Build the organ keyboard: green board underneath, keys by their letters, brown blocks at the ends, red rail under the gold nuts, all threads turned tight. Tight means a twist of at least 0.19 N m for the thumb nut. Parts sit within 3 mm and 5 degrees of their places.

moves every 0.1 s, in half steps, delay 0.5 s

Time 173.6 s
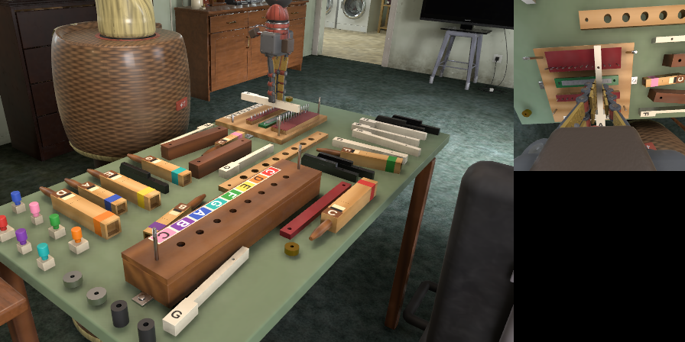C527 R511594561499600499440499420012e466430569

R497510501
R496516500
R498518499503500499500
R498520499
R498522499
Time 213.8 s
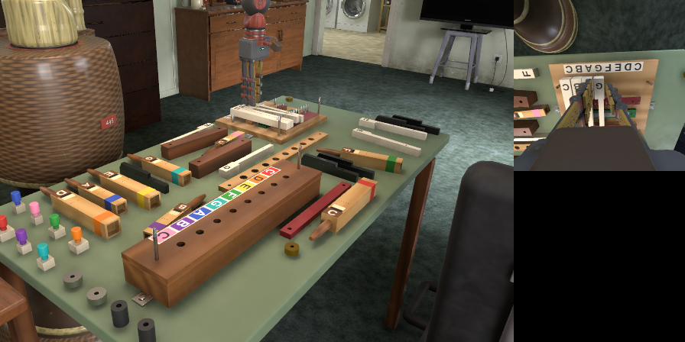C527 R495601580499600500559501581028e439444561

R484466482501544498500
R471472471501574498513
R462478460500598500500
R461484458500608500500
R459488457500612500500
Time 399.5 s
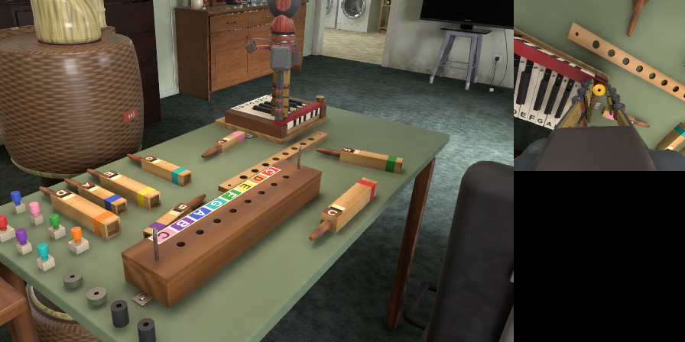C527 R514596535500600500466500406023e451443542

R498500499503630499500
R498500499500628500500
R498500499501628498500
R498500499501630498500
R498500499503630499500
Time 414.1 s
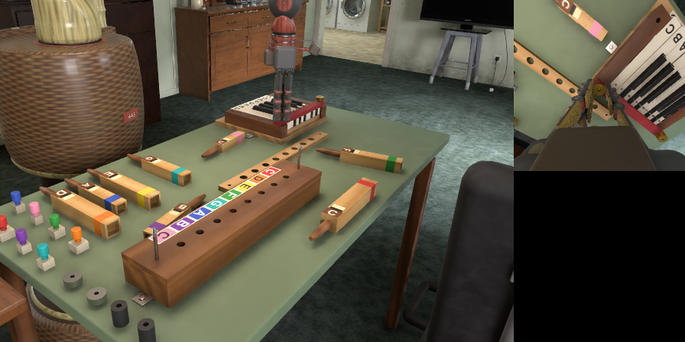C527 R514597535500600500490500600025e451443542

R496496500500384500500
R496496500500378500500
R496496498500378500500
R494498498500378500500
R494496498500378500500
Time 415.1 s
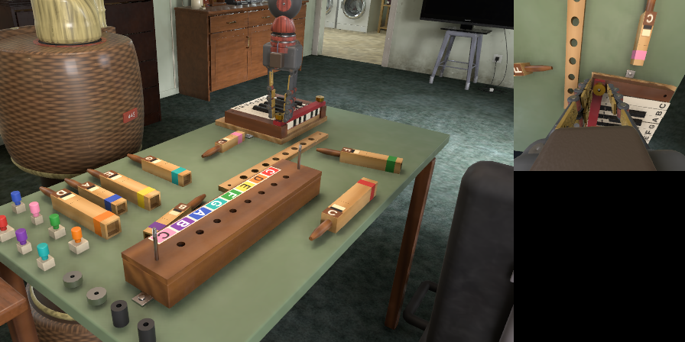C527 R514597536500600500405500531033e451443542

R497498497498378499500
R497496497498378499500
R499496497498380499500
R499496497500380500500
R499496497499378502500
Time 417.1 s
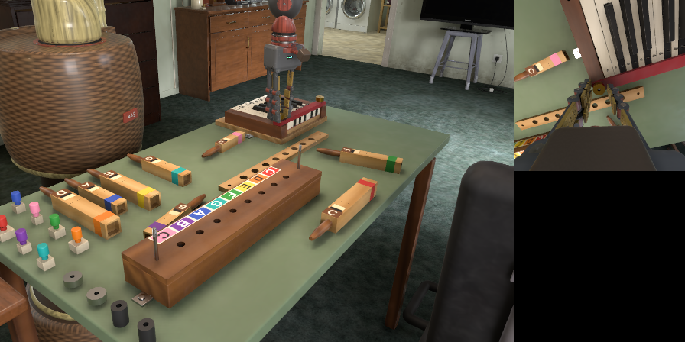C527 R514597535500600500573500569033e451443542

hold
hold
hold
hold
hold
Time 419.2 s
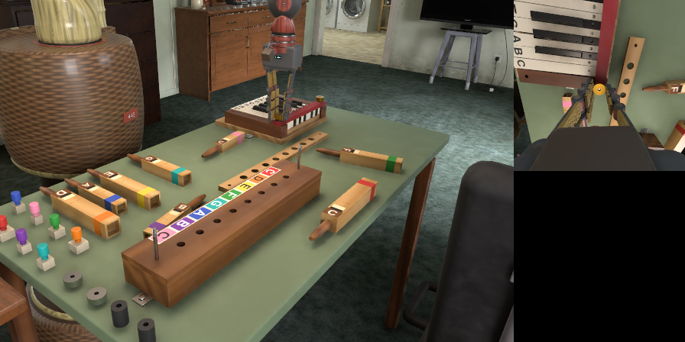C527 R514597535500600499584500446023e451443542

R496496498501622498500
R496496498501622498500
R496496498503622499500
R496496498503622499500
R496496498501622498500
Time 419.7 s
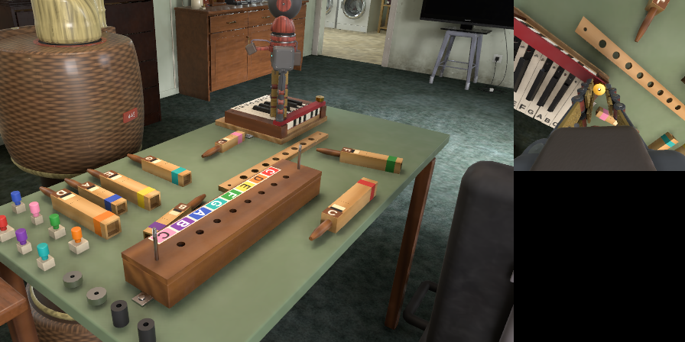C527 R514597535499600500494500400023e451443542

R496496498500622500500
R496496498500622500500
R496496498501622498500
R496496498501622498500
R496496498500622500500
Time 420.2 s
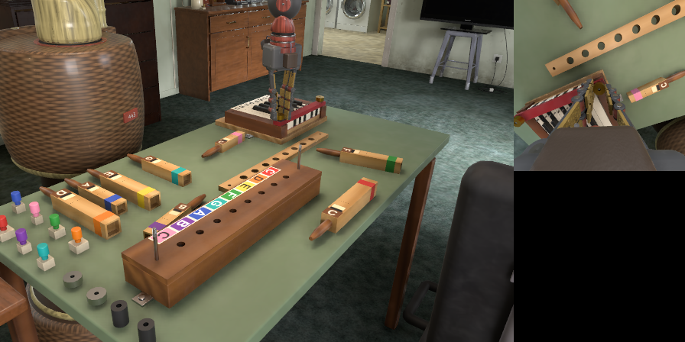C527 R514597536500600500406500466023e451443542

R496496498502622501500
R496496498502622501500
R496498498502614501510
R496496500500574500500
R496496500500530500500
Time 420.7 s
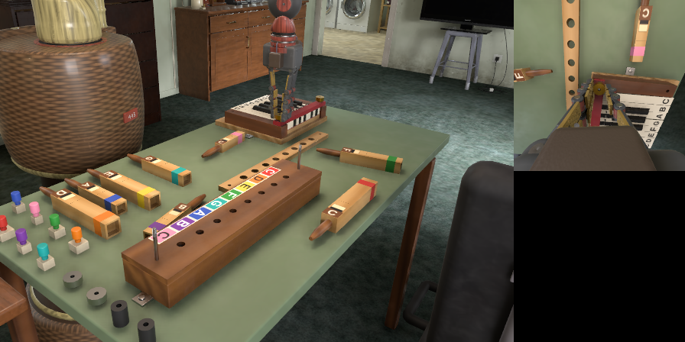C527 R514597536500600500424500565023e451443542

hold
hold
hold
R498498499500492500500
R498498499500454500500
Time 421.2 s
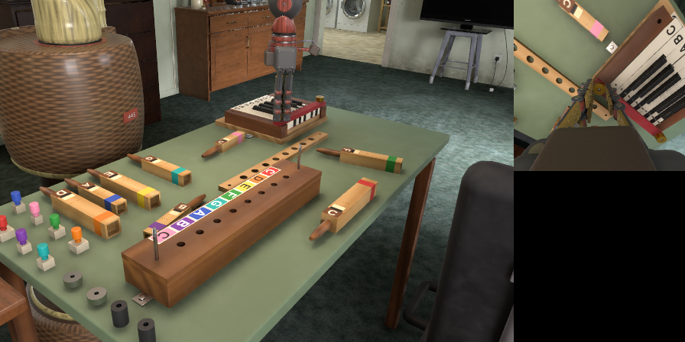C527 R514597535500600500489500599024e451443542

R496498498500410500500
R496496500500384500500
R496496500500380500500
R496496500500378500500
R494496498497378501500
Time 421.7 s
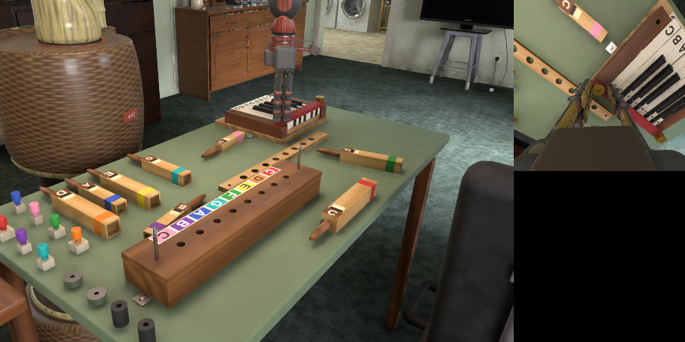C527 R514597536500600500485500599033e451443542

R494496498497378501500
R496496498500378500500
R497496497500378500500
R497498497500378500500
R497496497500380500500
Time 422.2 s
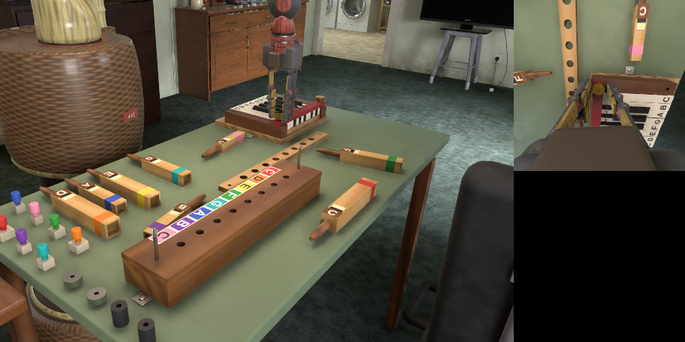C527 R514597536500600500405500531033e451443542

R497496497500380500500
R499496497498378499500
R497498497498378499500
R498498499497378501500
R499496497497378501500
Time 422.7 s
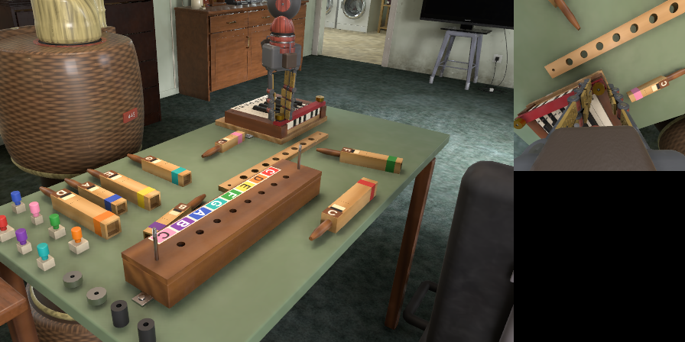C527 R513597535500600500426500433033e451443542

R501496498500378500500
R499496497500380500500
R498496499500380500500
R498496499498378499500
R500496500498378499500
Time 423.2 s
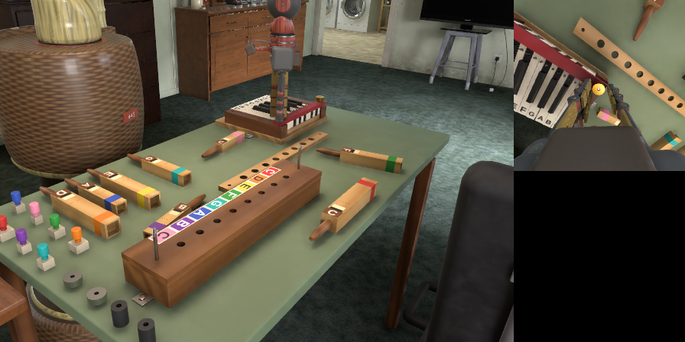C527 R514597535500600500523500403033e451443542

R500498500498378499500
R500496500499378502500
R497496501499378502500
R497496501500378500500
R497498501500386500482
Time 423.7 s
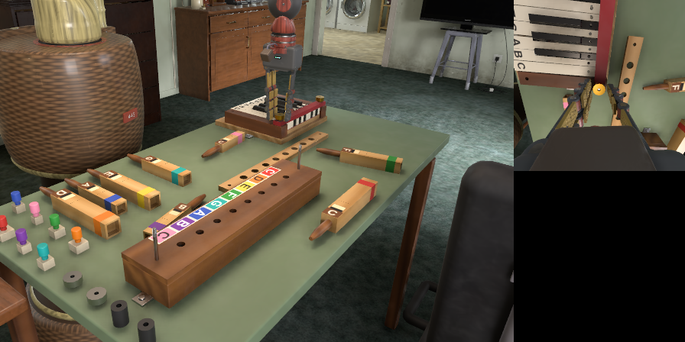C527 R514597535500600500592500462033e451443542

R498496499500426500500
hold
hold
R498498499501500498500
hold
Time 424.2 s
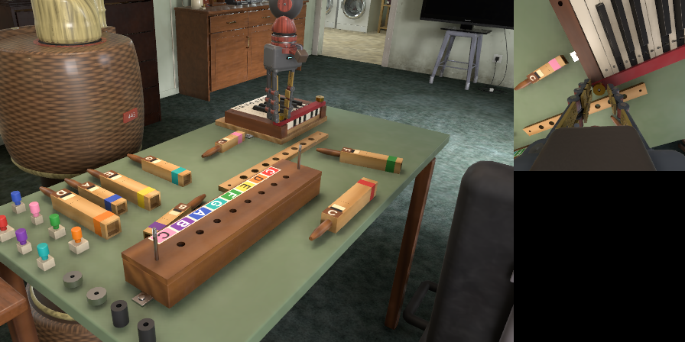C527 R514597535500600500573500569033e451443542

hold
hold
hold
hold
R498498499500546500500
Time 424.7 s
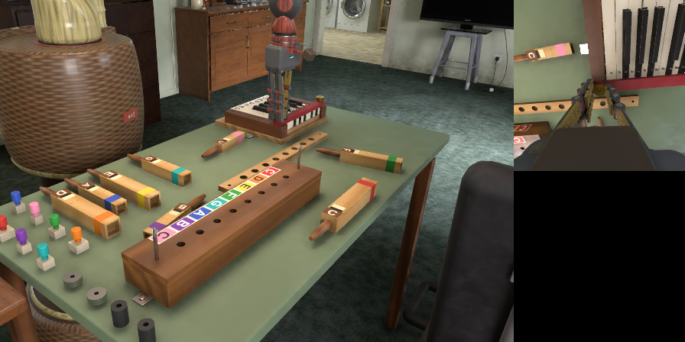C527 R514597535500600500563500578023e451443542

R498498499500594500500
R496498498500620500500
R496498498500620500500
R496498498501620498500
R496498498501620498500
R496498498503620499500
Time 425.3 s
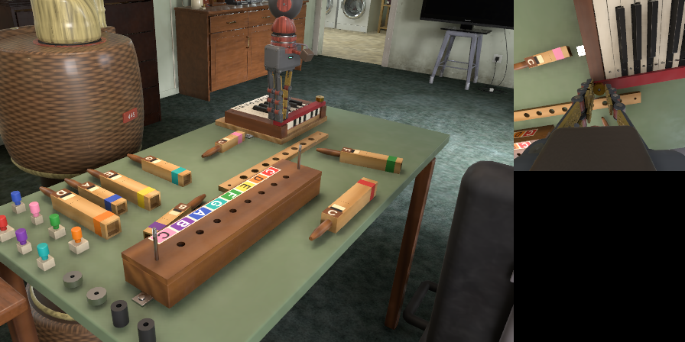C527 R514597535500600500583500556023e451443542

R496498498503620499500
R496498498501620498500
R496498498500622500500
R496498498500622500500
R496498498501620498500
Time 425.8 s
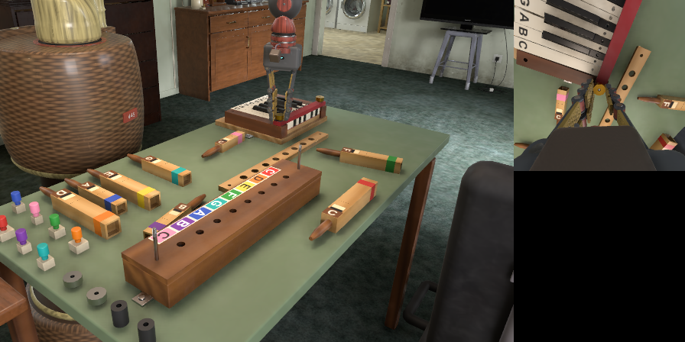C527 R514597535500600500590500457023e451443542

R496498498501620498500
R496496498501620498500
R496496500503620499500
R496496500503620499500
R496496500503620499500
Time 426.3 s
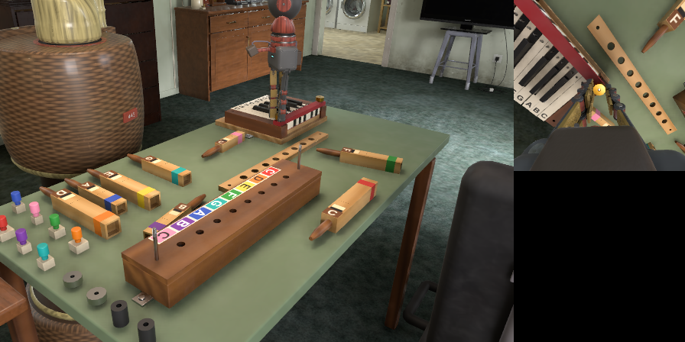C527 R514597535500600500507500400023e451443542

R496496500502620501500
R496496500503620499500
R496496500501618498500
R496496500500604500500
R496496500500586500500
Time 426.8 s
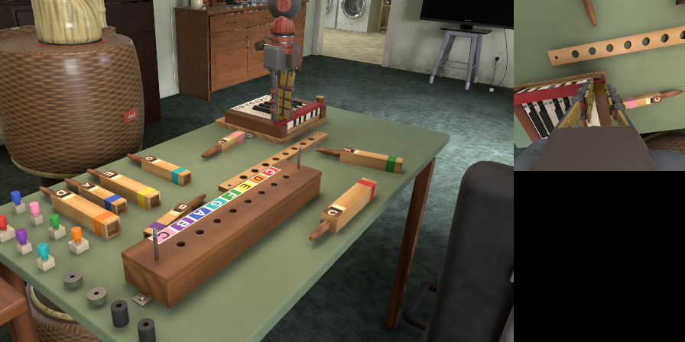C527 R514597536500600500418500443023e451443542

R496496500500570500500
R496496500500560500500
R496496500502550501500
R496496500502540501500
R494496500500530500500
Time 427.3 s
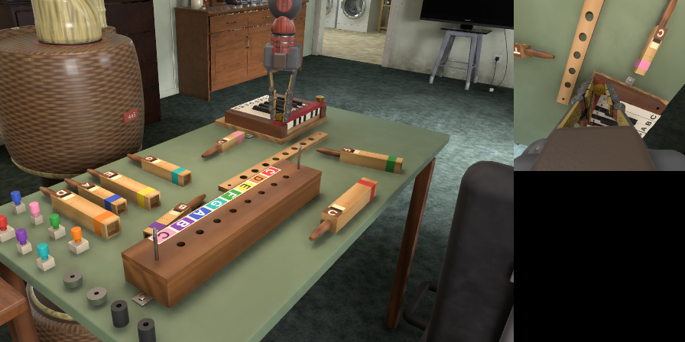C527 R514597536500600500405500532023e451443542

R496496500500522500500
R497496501500516500500
R497496501500512500500
hold
Re491514501
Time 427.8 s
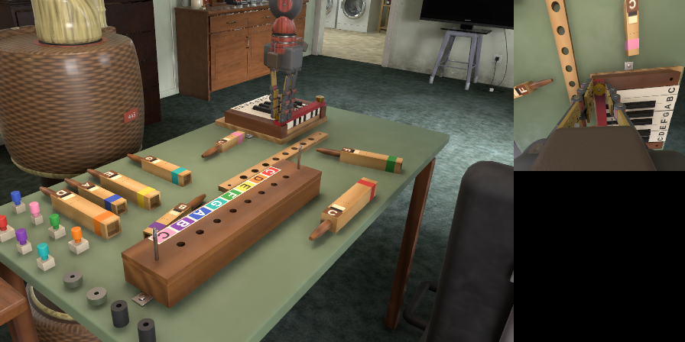C527 R514597536500600500426500567023e451443542

hold
hold
hold
R497494501501500498510
hold
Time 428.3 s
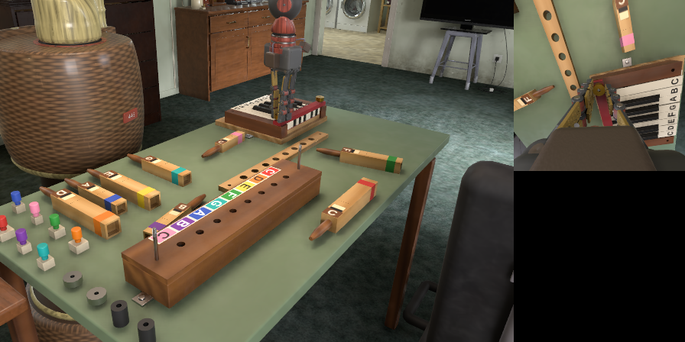C527 R514597536500600500432500573023e451443543

hold
hold
hold
hold
hold
hold
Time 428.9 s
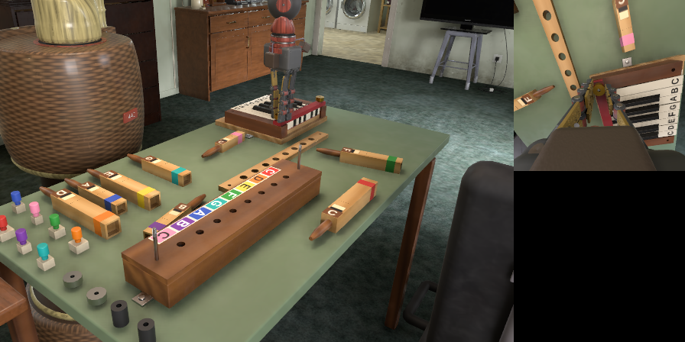C527 R514597536500600500432500573025e450444543

hold
R496498498500500500478
hold
hold
R498496499
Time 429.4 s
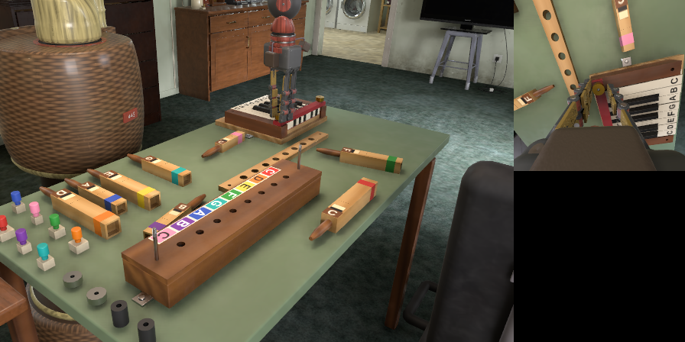C527 R514597536500600500432500573033e450443543

hold
hold
hold
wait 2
R497496501500502500500
R497496501500508500500
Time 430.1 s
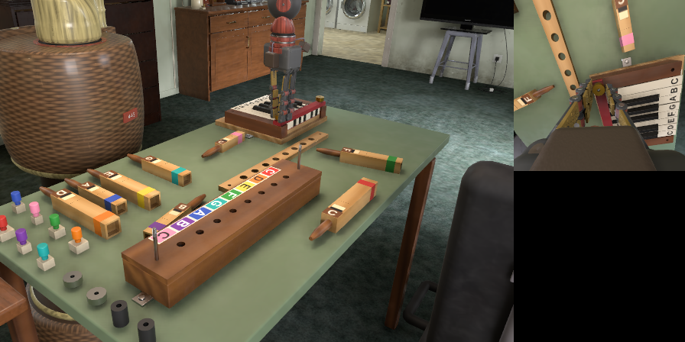C527 R514597536500600500432500573024e450444543

R497496501500520500500
R497496501502528501500
R497496501502528501500
R497494501502524501500
R496494500500518500500
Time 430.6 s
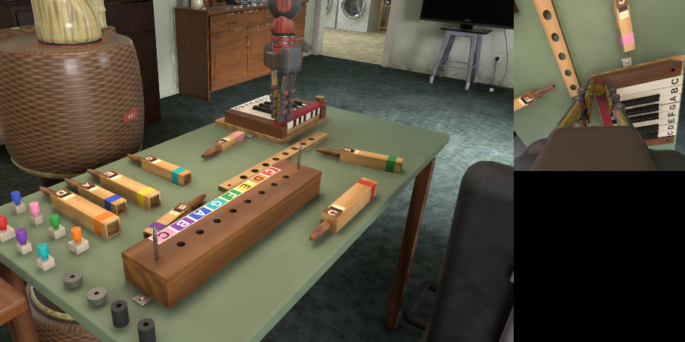C527 R514597536500600500432500573023e450444543

R496494500500512500500
R496494500500508500500
hold
hold
R496494500502502501510
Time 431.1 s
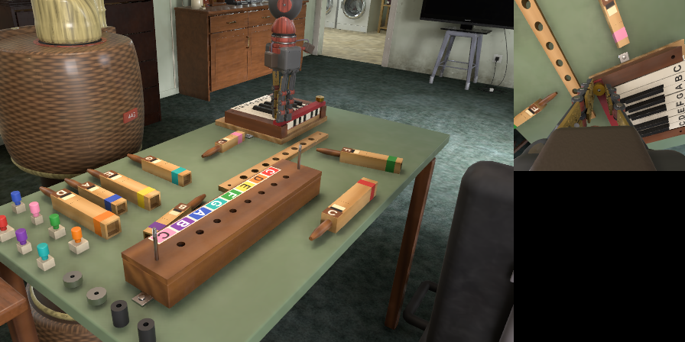C527 R514597536500600500448500585023e450444543

hold
hold
R496494500500500500500
hold
hold
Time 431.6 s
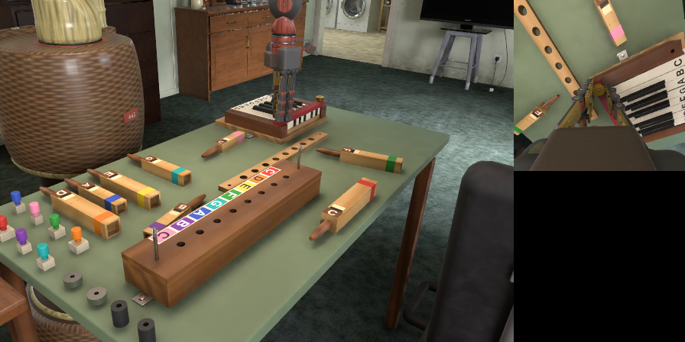C527 R514597536500600499451500587023e450444543

hold
hold
hold
R498496499500456500500
R496496500500412500500
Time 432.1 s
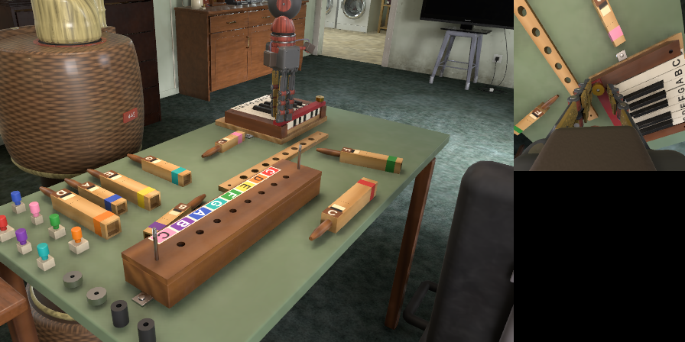C527 R514597536500600500451500587033e450443543

R496496500500390500500
R496496498500396500478
R496496498500430500500
hold
hold
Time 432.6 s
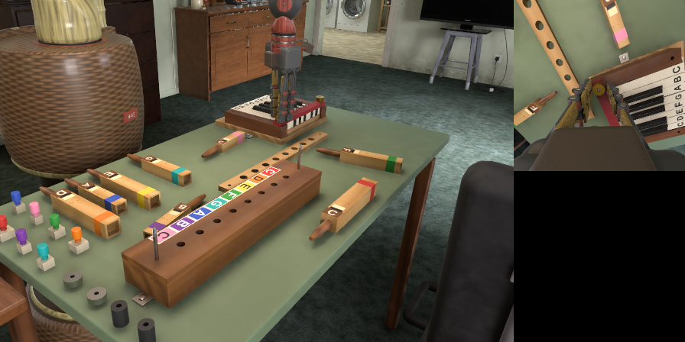C527 R514597536500600500429500570033e450444543

hold
hold
R496496500500500500500
hold
R496496500500502500500
